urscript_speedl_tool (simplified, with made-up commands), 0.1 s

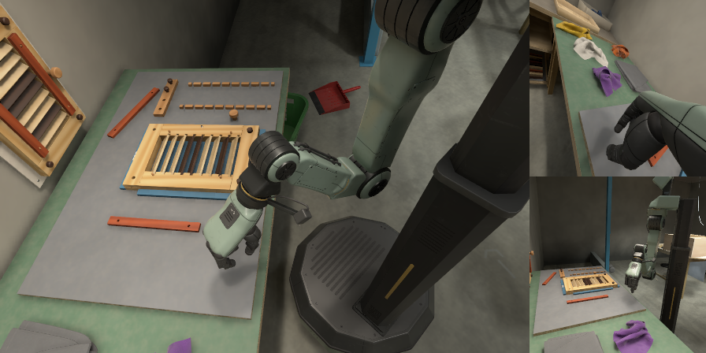R -117 651 259, 0 100 0, -84 0 -54, 14, tips 19 33 148, 20 79 150, 8 52 90, -13 49 79. Base. Camera 746, -8 81 58, 100 10 0

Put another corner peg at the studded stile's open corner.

speedl(in_tool([-0.222, -0.043, -0.019, -0.01, 0.00, 0.24]), a=5)
rq_move(224)
set_thumb([0.000, 0.000, 0.000])
set_index([0.000, 0.000, 0.000])
set_middle([0.000, 0.000, 0.000])
set_ring([0.000, 0.000, 0.000])
set_base([0.000, 0.000, 0.00])
